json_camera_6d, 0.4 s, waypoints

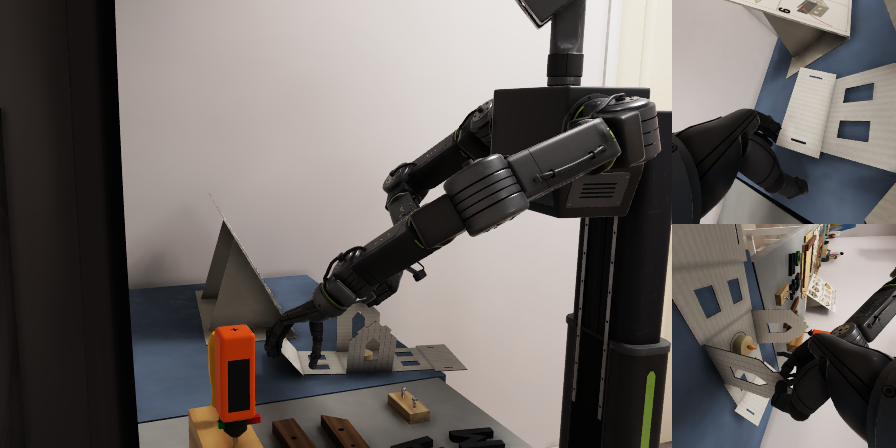R 53 161 1330, -77 64 0, 14 17 -98, 0, tips 13 27 91, 17 37 88, 5 38 53, -9 35 47, -18 35 43. L -74 239 1196, -19 98 2, 87 18 -46, 63, tips 12 -2 104, 17 -79 105, 3 -77 105, -10 -77 102, -23 -77 91. Base. Camera 487, 1 -99 -17
{"right": {"position": [0.053, 0.161, 1.330], "rotation": [0.626, 0.749, 0.218, 0.140, 0.167, -0.976], "gripper": 0.000, "thumb": [0.013, 0.027, 0.091], "index": [0.017, 0.037, 0.088], "middle": [0.005, 0.038, 0.053], "ring": [-0.009, 0.035, 0.047], "little": [-0.018, 0.035, 0.043]}, "left": {"position": [-0.074, 0.239, 1.196], "rotation": [0.454, 0.068, 0.888, 0.871, 0.179, -0.458], "gripper": 0.063, "thumb": [0.012, -0.002, 0.104], "index": [0.017, -0.079, 0.105], "middle": [0.003, -0.077, 0.105], "ring": [-0.010, -0.077, 0.102], "little": [-0.023, -0.077, 0.091]}, "base": [0.000, 0.000, 0.000]}

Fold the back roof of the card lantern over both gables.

{"right": {"position": [0.051, 0.168, 1.331], "rotation": [0.640, 0.738, 0.216, 0.138, 0.166, -0.976], "gripper": 0.000, "thumb": [0.016, 0.044, 0.080], "index": [0.020, 0.023, 0.076], "middle": [0.005, 0.038, 0.053], "ring": [-0.008, 0.035, 0.048], "little": [-0.018, 0.035, 0.043]}, "left": {"position": [-0.030, 0.190, 1.190], "rotation": [0.617, -0.092, 0.782, 0.753, 0.360, -0.551], "gripper": 0.062, "thumb": [0.012, -0.002, 0.104], "index": [0.018, -0.074, 0.105], "middle": [0.003, -0.077, 0.105], "ring": [-0.010, -0.077, 0.102], "little": [-0.023, -0.078, 0.090]}, "base": [0.000, 0.000, 0.000]}
